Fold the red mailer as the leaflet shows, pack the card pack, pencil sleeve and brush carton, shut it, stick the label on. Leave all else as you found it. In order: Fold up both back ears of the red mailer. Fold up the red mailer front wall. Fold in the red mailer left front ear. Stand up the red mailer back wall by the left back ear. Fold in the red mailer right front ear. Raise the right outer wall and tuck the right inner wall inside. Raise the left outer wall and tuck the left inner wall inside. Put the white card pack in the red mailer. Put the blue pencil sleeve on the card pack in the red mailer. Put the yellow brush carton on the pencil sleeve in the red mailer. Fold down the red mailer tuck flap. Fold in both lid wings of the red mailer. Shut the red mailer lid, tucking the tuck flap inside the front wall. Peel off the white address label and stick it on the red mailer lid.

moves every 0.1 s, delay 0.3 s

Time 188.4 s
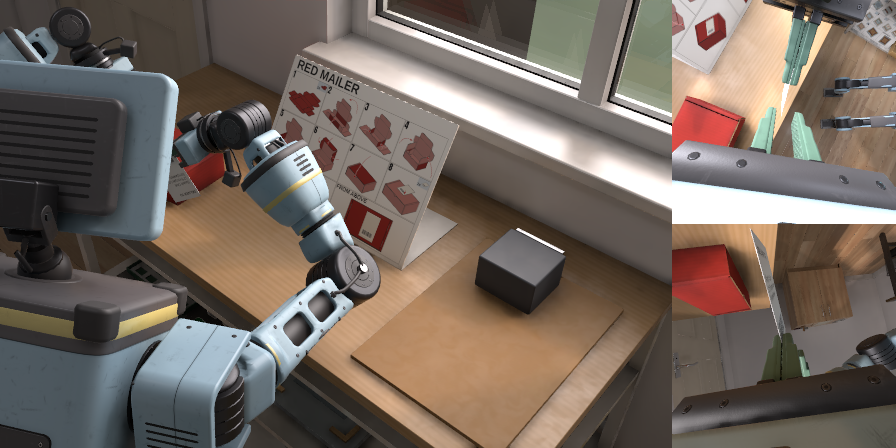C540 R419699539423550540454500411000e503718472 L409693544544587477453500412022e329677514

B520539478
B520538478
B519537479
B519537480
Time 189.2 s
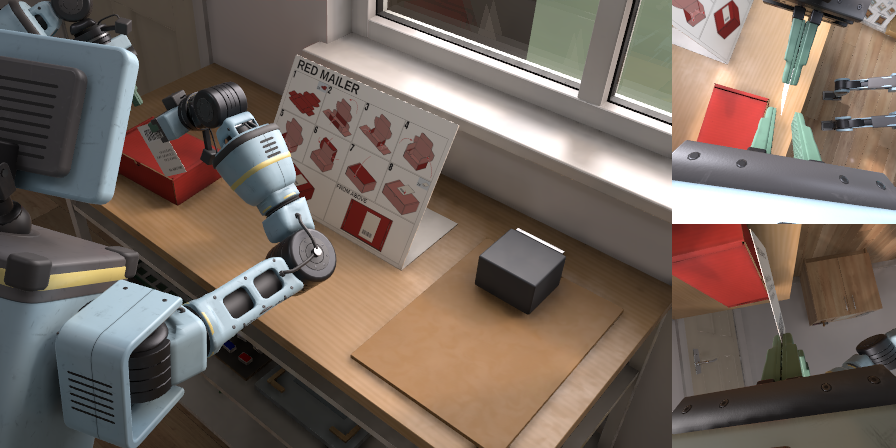C540 R411699561429550550442500418000e485718484 L402693567541587471442500418022e318677548

B515530483
B514528484
B514527485
B513525486
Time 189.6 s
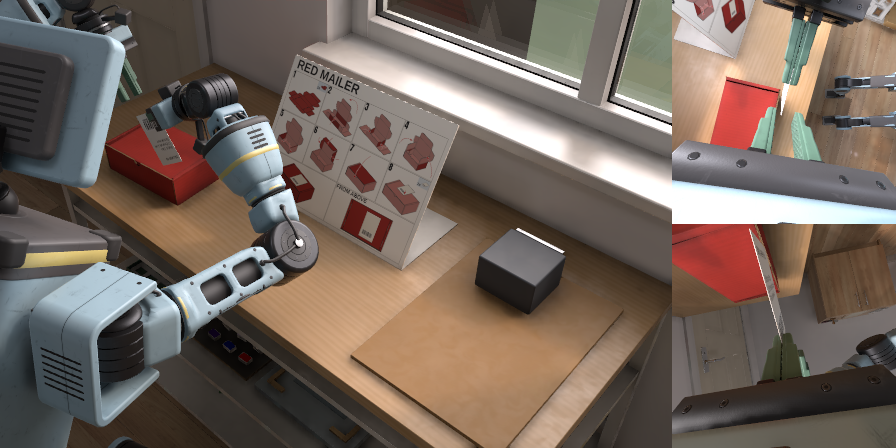C540 R408699570432550554438500422000e477718489 L399693577539587469438500422022e314677562

B512523488
B510521489
B509518490
B508516490
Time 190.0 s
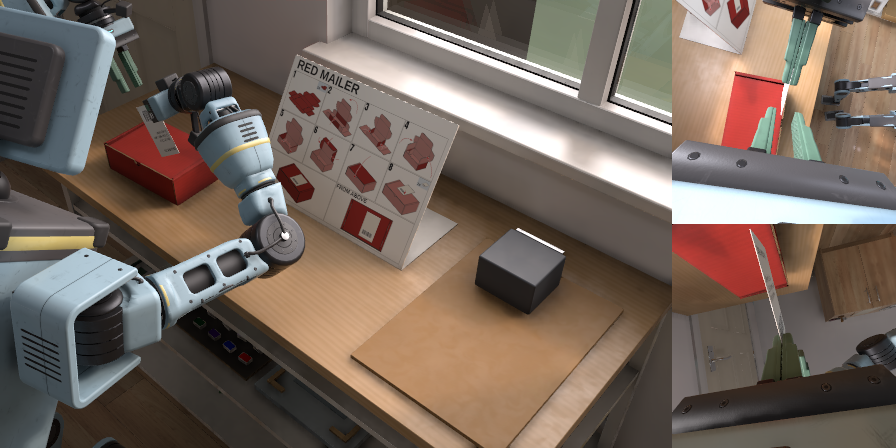C540 R406699578435550557434500424000e472718494 L398693586538587467434500425022e312677574

B508514492
B506512493
B505510495
B504508496
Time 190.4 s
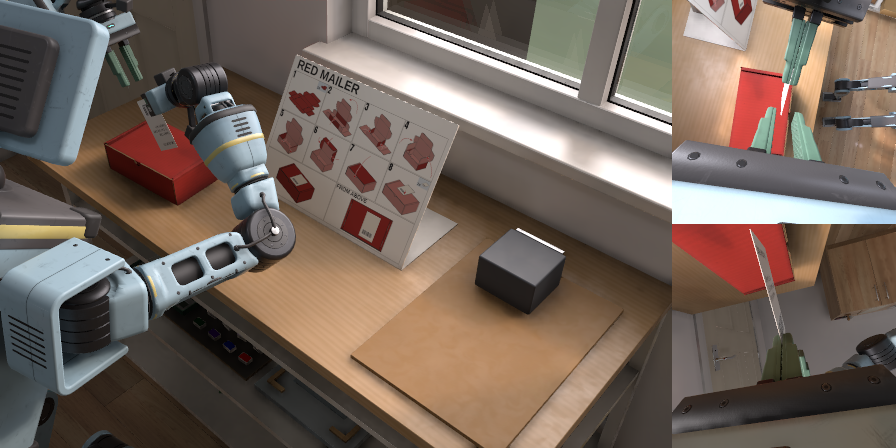C540 R405699583437550559432500427000e468718497 L397693591537587466432500427022e311677583

B503505497
hold
hold
hold
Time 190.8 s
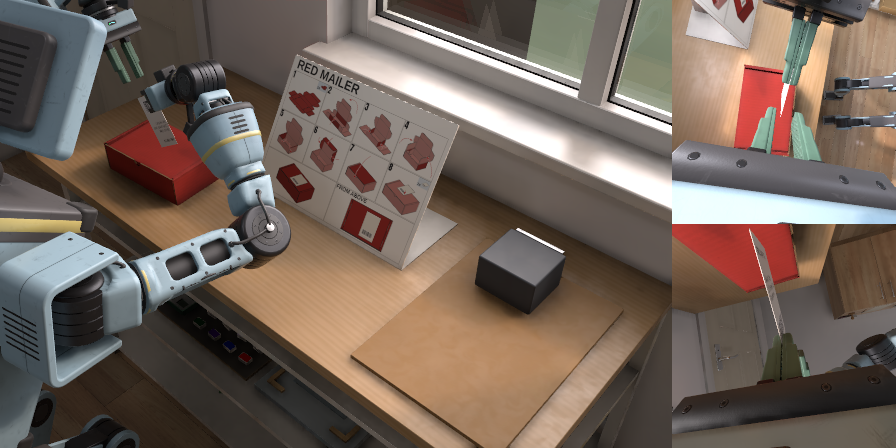C540 R404699587437550560431500428000e466718500 L396693595536587466431500428022e310677588

hold
hold
L502503498
L505507495
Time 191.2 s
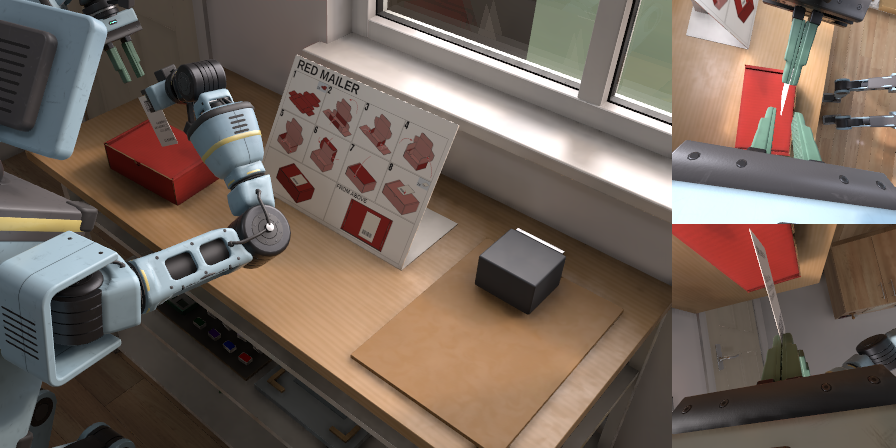C540 R405699587438550560431500428000e466718500 L397693595536587466431500428022e311677588

L508512492
L510516491
L510518491
L508517492
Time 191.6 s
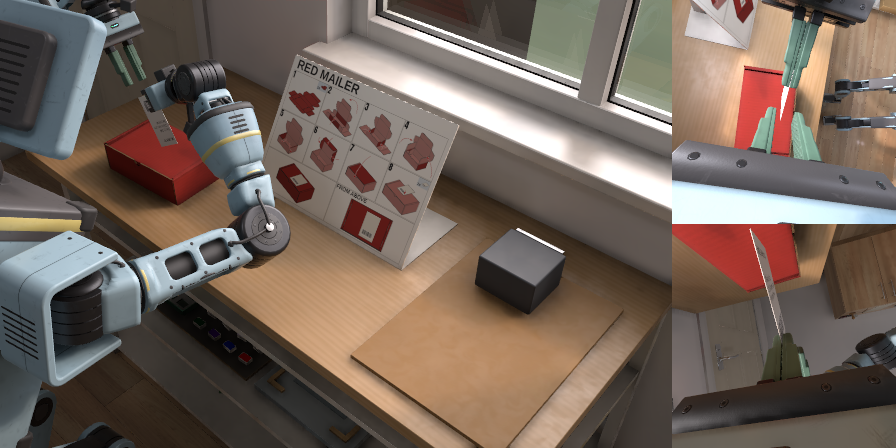C540 R405699587438550560431500428000e466718500 L398696593536587466431500428022e311678589

L505512495
L503508497
L502504499
hold
